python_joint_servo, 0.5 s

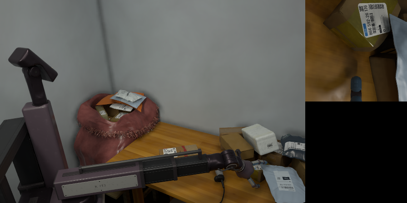R joints 3 121 121 24 -50 35, 891 29 51, 65 27 -71, 59 -77 25, 126, tips 0 -78 147, 71 41 147, -45 26 147. Torso joints 494. Camera 308 -1003 989, 11 91 -40, 98 -16 -10
arm.servo_j([0.056, 0.121, 0.121, 0.413, -0.880, 0.607])
arm.gripper.move(0.126)
arm.move_thumb(0.000, -0.078, 0.147)
arm.move_index(0.071, 0.041, 0.147)
arm.move_middle(-0.045, 0.026, 0.147)
torso.move(0.494)

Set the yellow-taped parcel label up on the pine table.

arm.servo_j([0.029, 0.138, 0.138, 0.392, -0.871, 0.626])
arm.move_index(0.070, 0.041, 0.147)
torso.move(0.493)
